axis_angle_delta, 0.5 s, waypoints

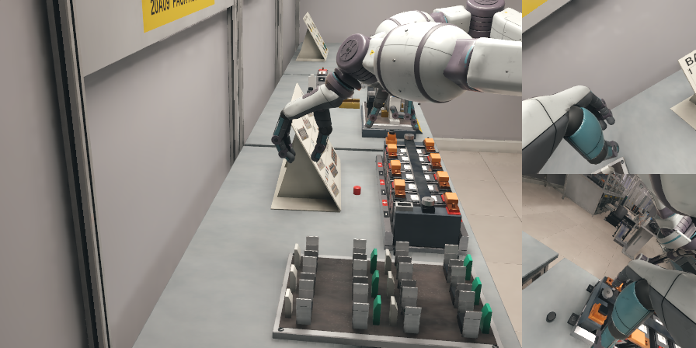R 618 -402 145, 1 1 -100, -100 1 -1, 85, tips 22 -14 152, 22 128 153, 8 54 93. L 856 161 228, 2 -5 -100, -100 0 -2, 34, tips 21 -30 153, 34 -85 155, 10 -85 155. Base. Camera 767 1446 660, 13 -93 -35, -99 -14 0

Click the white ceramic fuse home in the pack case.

right position: 3.2 -3.9 5.1; rotation: -0.14 0.05 -0.99 21.5; gripper: 6.7; thumb: 0.0 1.4 0.2; index: 0.0 -1.2 0.2; middle: 0.0 0.0 0.0
left position: 0.0 0.0 0.0; gripper: 3.4; thumb: 0.0 0.0 0.0; index: 0.0 0.0 0.0
base: 0.0 0.1 0.0
